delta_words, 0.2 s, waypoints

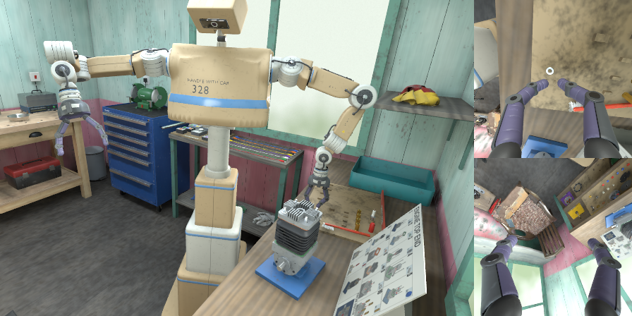R -474 307 826, 30 89 -34, 94 -22 25, 120, tips 0 -68 146, 0 68 147. L 385 615 1067, 0 100 0, 97 0 -26, 14, tips 0 16 146, 0 -15 146. Base. Camera 1519, 2 36 93, 100 -6 0

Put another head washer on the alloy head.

R right 0 tipaway 0t500500500i500500500 L left 5 down 6 away 8 cw 2t500501500i500500501 B500500500
